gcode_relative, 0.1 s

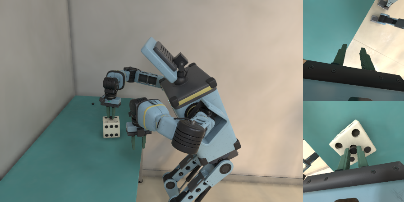R 500 -107 125, 1 0 -100, 93 -36 1, 18. L 368 256 144, -1 0 -100, -99 -11 1, 36. Base. Camera 477 1219 786, -15 -91 -39, -99 14 5

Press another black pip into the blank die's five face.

T1 G91 G1 X-0.3 Y-0.4 Z-2.6 A0.2 B0.3 C1.0 S9.9
